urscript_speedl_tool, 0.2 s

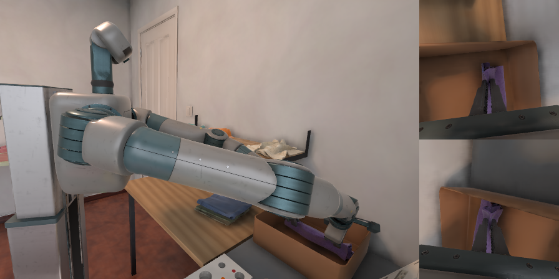R 503 499 678, 37 81 45, -63 58 -52, 9. L 395 500 806, 39 82 42, 63 -57 52, 8. Base. Camera 564, 1 19 98, 100 -4 0

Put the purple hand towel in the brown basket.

speedl(in_tool([0.000, 0.069, 0.007, -0.28, 0.00, 0.03]), a=5) # right
rq_move(241) # right
speedl(in_tool([0.003, -0.071, 0.008, 0.27, 0.01, 0.03]), a=5) # left
rq_move(243) # left
set_base([0.000, 0.000, 0.00])
